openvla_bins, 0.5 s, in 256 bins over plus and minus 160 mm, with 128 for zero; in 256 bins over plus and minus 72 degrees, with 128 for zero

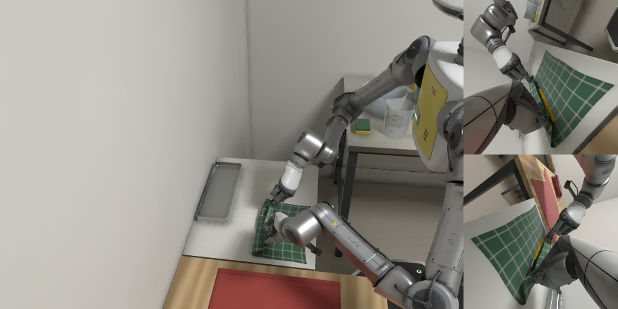R 151 159 1470, -51 62 60, -20 59 -78, 0, tips 17 44 135, 17 58 136, 7 48 68, -11 47 60. L 114 269 1328, -52 62 59, -20 59 -79, 0, tips 18 -47 134, 17 -62 136, 7 -49 67, -11 -47 60. Base. Camera 1828, -5 -81 -59

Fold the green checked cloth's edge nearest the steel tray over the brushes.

136 143 137 129 124 133 0 128 128 128 128 128 128 128 128 128 128 128 128 135 142 137 129 124 134 1 128 128 128 128 128 128 128 128 128 128 128 128 128 128 128
